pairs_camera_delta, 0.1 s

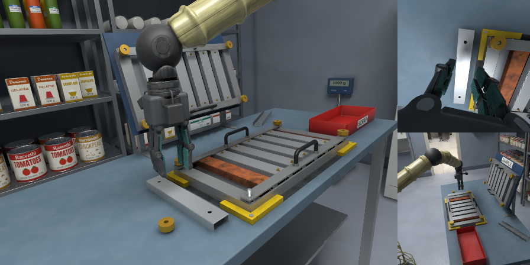R -57 63 531, 7 96 28, 87 -20 46, 46. Base. Camera 295, -8 -95 -29

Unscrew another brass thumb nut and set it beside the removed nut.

position x=+1 y=-19 z=+32 rotation rx=+2.2 ry=+25.3 rz=+7.6 | base forward=+0 left=+0 turn_left=+0.0
